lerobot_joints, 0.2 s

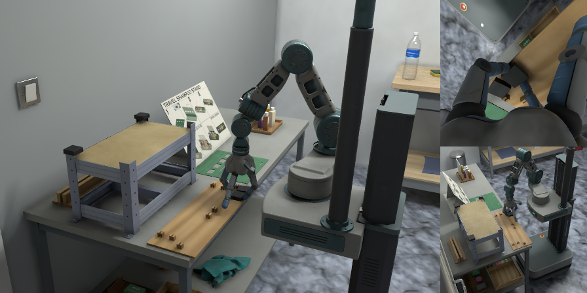R joints 97 -117 22 130 0 27 20, 323 -64 26, 1 0 -100, 100 0 1, 38, tips 0 -24 158, 124 0 138, 0 33 158, -124 0 138. Torso joints 584. Base. Camera -207 1274 791, 38 -84 -38, -91 -42 1
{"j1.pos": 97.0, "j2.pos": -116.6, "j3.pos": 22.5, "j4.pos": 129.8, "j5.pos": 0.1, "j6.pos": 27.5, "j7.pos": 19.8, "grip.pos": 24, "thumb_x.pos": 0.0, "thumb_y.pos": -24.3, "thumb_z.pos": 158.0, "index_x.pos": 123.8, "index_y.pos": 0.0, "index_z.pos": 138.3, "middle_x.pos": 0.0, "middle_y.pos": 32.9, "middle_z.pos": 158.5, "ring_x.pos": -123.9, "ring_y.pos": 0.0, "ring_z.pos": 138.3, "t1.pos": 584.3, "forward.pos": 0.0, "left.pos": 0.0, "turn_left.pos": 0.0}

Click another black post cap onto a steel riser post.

{"j1.pos": 96.9, "j2.pos": -116.5, "j3.pos": 22.8, "j4.pos": 129.7, "j5.pos": 0.0, "j6.pos": 27.6, "j7.pos": 19.7, "grip.pos": 13, "thumb_x.pos": 0.0, "thumb_y.pos": -2.7, "thumb_z.pos": 145.5, "index_x.pos": 117.1, "index_y.pos": 0.0, "index_z.pos": 144.5, "middle_x.pos": 0.0, "middle_y.pos": -3.7, "middle_z.pos": 138.5, "ring_x.pos": -117.2, "ring_y.pos": 0.0, "ring_z.pos": 144.4, "t1.pos": 584.3, "forward.pos": 0.0, "left.pos": 0.0, "turn_left.pos": 0.0}
